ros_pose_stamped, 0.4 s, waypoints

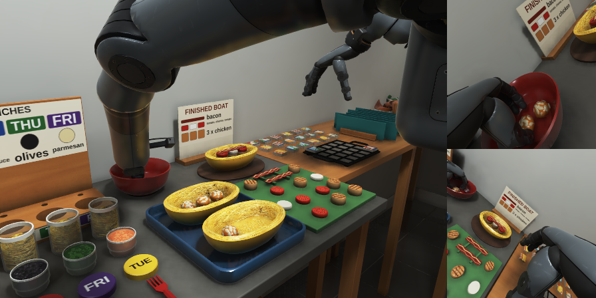R 450 -347 255, 0 0 -100, 100 0 0, 96, tips 17 -13 122, 29 106 123, 6 107 125, -18 107 121. L 750 74 38, 15 -9 -98, -86 47 -18, 37, tips 17 -20 124, 26 -74 124, 6 -74 125, -13 -40 66. Base. Camera 15 506 392, 66 -68 -31, -72 -70 1
right_pose: {position: {x: 0.4497, y: -0.3468, z: 0.2554}, orientation: {x: -0.707, y: -0.707, z: 0.000, w: 0.001}}
right_gripper: {position: 0.0960}
right_thumb: {thumb_x: 0.0168, thumb_y: -0.0127, thumb_z: 0.1219}
right_index: {index_x: 0.0291, index_y: 0.1060, index_z: 0.1235}
right_middle: {middle_x: 0.0056, middle_y: 0.1070, middle_z: 0.1246}
right_ring: {ring_x: -0.0180, ring_y: 0.1068, ring_z: 0.1211}
left_pose: {position: {x: 0.7500, y: 0.0737, z: 0.0380}, orientation: {x: -0.509, y: 0.856, z: -0.077, w: 0.043}}
left_gripper: {position: 0.0375}
left_thumb: {thumb_x: 0.0166, thumb_y: -0.0197, thumb_z: 0.1235}
left_index: {index_x: 0.0260, index_y: -0.0736, index_z: 0.1245}
left_middle: {middle_x: 0.0056, middle_y: -0.0737, middle_z: 0.1249}
left_ring: {ring_x: -0.0131, ring_y: -0.0403, ring_z: 0.0662}
base: {forward: 0.0000, left: 0.0000, turn_left: 0.000}

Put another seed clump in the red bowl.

right_pose: {position: {x: 0.4493, y: -0.3468, z: 0.2555}, orientation: {x: -0.707, y: -0.707, z: 0.000, w: 0.000}}
left_pose: {position: {x: 0.7304, y: 0.0752, z: 0.1031}, orientation: {x: -0.491, y: 0.867, z: -0.073, w: 0.040}}
left_gripper: {position: 0.0371}
left_thumb: {thumb_x: 0.0166, thumb_y: -0.0198, thumb_z: 0.1235}
left_index: {index_x: 0.0256, index_y: -0.0733, index_z: 0.1244}
left_middle: {middle_x: 0.0056, middle_y: -0.0738, middle_z: 0.1248}
left_ring: {ring_x: -0.0133, ring_y: -0.0406, ring_z: 0.0659}
base: {forward: 0.0001, left: 0.0000, turn_left: 0.000}
